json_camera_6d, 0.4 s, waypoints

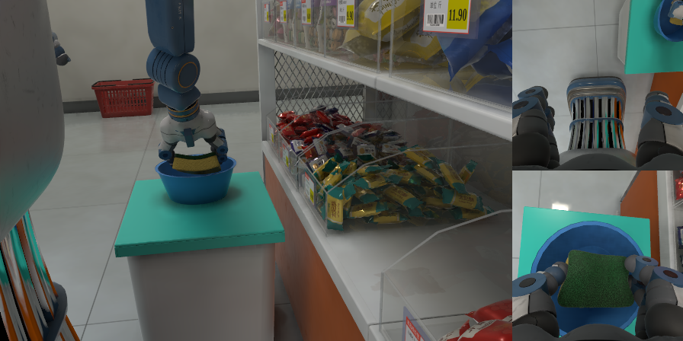R -125 -34 1036, 9 66 74, 98 -18 4, 67, tips 0 -46 116, 15 42 117, -16 46 118. L -387 -184 803, 4 95 30, 99 -8 11, 115, tips 0 72 116, 15 -71 117, -15 -71 117. Camera 349, -4 -95 -30
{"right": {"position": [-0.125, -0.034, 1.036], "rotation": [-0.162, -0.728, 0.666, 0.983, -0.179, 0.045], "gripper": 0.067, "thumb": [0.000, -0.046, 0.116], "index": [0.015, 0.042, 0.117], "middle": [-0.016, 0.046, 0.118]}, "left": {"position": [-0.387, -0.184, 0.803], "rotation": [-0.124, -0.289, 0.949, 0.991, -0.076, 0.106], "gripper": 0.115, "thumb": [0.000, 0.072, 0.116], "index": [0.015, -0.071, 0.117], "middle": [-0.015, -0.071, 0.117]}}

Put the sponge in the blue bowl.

{"right": {"position": [-0.124, -0.020, 1.044], "rotation": [-0.162, -0.736, 0.658, 0.983, -0.177, 0.044], "gripper": 0.052, "thumb": [0.000, -0.042, 0.116], "index": [0.015, 0.042, 0.118], "middle": [-0.015, 0.040, 0.118]}, "left": {"position": [-0.387, -0.184, 0.803], "rotation": [-0.124, -0.289, 0.949, 0.991, -0.076, 0.106], "gripper": 0.115, "thumb": [0.000, 0.072, 0.116], "index": [0.015, -0.071, 0.117], "middle": [-0.015, -0.071, 0.117]}}
